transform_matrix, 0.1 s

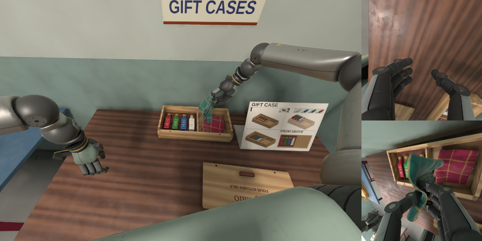R 633 -318 1047, 13 47 -87, -24 -84 -49, 0, tips 0 -8 144, 23 -1 144, 0 9 149, -23 -4 144. L 408 263 1011, 0 -1 -100, 100 0 0, 39, tips 0 30 145, 23 -28 147, 0 -27 147, -23 -28 146. Base. Head -12 50. Camera 131 -17 1540, 63 -13 -77, -21 -98 0
right matrix: 0.961 -0.243 0.131 0.633 -0.276 -0.839 0.468 -0.318 -0.004 -0.486 -0.874 1.047; gripper: 0.000; thumb: 0.000 -0.008 0.144; index: 0.023 -0.001 0.144; middle: 0.000 0.009 0.149; ring: -0.023 -0.004 0.144
left matrix: 0.001 1.000 -0.004 0.408 1.000 -0.001 -0.006 0.263 -0.006 -0.004 -1.000 1.011; gripper: 0.039; thumb: 0.000 0.030 0.145; index: 0.023 -0.028 0.147; middle: 0.000 -0.027 0.147; ring: -0.023 -0.028 0.146
base: 0.000 0.000 0.000
head: -0.210 0.871

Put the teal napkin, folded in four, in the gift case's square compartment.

right matrix: 0.961 -0.243 0.131 0.633 -0.276 -0.839 0.469 -0.319 -0.004 -0.487 -0.873 1.027; thumb: 0.000 0.000 0.140; index: 0.023 0.000 0.144; middle: 0.000 -0.002 0.144; ring: -0.023 -0.003 0.144
left matrix: 0.001 1.000 -0.004 0.408 1.000 -0.001 -0.005 0.263 -0.005 -0.004 -1.000 1.011; gripper: 0.040; middle: 0.000 -0.028 0.146; ring: -0.023 -0.027 0.146
